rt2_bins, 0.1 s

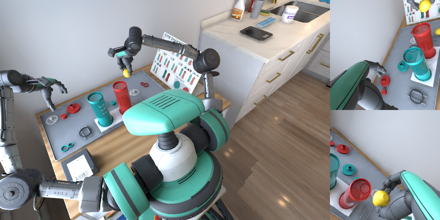R 553 -72 291, -1 -1 -100, 100 8 -1, 34, tips 15 21 125, 24 70 126, 6 69 125, -10 43 56, -22 42 51. L 574 254 281, 0 -1 -100, -77 64 -1, 86, tips 16 4 124, 23 -97 125, 6 -97 125, -10 -40 66, -21 -39 59. Base. Camera -116 193 786, 53 -39 -75, -61 -79 -2

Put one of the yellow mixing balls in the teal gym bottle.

0 130 146 130 128 128 140 206 128 127 129 128 128 128 128 128 128 128 128 128 128 128 128 128 128 128 128 128 128 27 128 128 128 128 128 128 128 128 128 128 128 128 128 128 128 128 128 128
